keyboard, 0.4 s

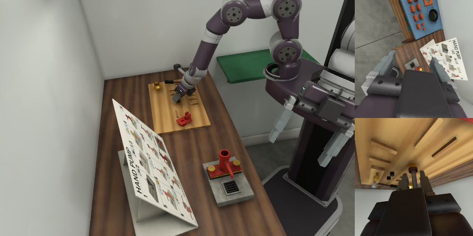R -61 764 1032, -44 84 32, -59 0 -81, 32. L 208 412 364, -42 86 -28, -86 -29 41, 94. Base. Camera 815, -5 66 75, 100 8 0

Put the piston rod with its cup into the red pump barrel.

R> r31 s1 e6 L> d1
